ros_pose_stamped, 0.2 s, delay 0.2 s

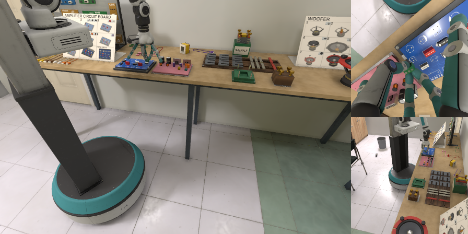R 484 -1 858, 0 -1 -100, 83 56 0, 11, tips 0 -14 147, 104 -34 137, 7 11 147, -8 11 147, -98 -32 141. Base. Camera -81 -889 1239, 52 58 -63, 74 -67 -1
pose: {position: {x: 0.4845, y: -0.0007, z: 0.8578}, orientation: {x: 0.468, y: 0.884, z: -0.002, w: 0.003}}
gripper: {position: 0.0105}
thumb: {thumb_x: 0.0000, thumb_y: -0.0137, thumb_z: 0.1470}
index: {index_x: 0.1044, index_y: -0.0339, index_z: 0.1367}
middle: {middle_x: 0.0072, middle_y: 0.0106, middle_z: 0.1470}
ring: {ring_x: -0.0079, ring_y: 0.0106, ring_z: 0.1467}
little: {little_x: -0.0982, little_y: -0.0322, little_z: 0.1407}
base: {forward: 0.0000, left: 0.0000, turn_left: 0.000}

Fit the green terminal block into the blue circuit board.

pose: {position: {x: 0.4032, y: 0.0866, z: 0.8577}, orientation: {x: 0.468, y: 0.884, z: -0.001, w: 0.000}}
gripper: {position: 0.0000}
thumb: {thumb_x: 0.0000, thumb_y: -0.0085, thumb_z: 0.1437}
index: {index_x: 0.1050, index_y: -0.0340, index_z: 0.1365}
middle: {middle_x: 0.0058, middle_y: 0.0066, middle_z: 0.1448}
ring: {ring_x: -0.0067, ring_y: 0.0069, ring_z: 0.1448}
little: {little_x: -0.0980, little_y: -0.0322, little_z: 0.1408}
